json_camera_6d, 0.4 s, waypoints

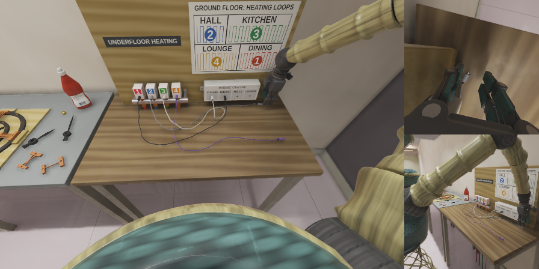R 347 -192 867, -1 52 85, 3 85 -52, 44. Base. Head -12 49. Camera 594, 0 -65 -76
{"arm": {"position": [0.347, -0.192, 0.867], "rotation": [1.000, -0.022, 0.020, 0.029, 0.854, -0.520], "gripper": 0.044}, "base": [0.000, 0.000, 0.000], "head": [-0.217, 0.861]}

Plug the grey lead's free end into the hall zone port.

{"arm": {"position": [0.340, -0.197, 0.878], "rotation": [0.999, -0.028, 0.021, 0.035, 0.856, -0.515], "gripper": 0.044}, "base": [0.000, 0.000, 0.000], "head": [-0.215, 0.860]}
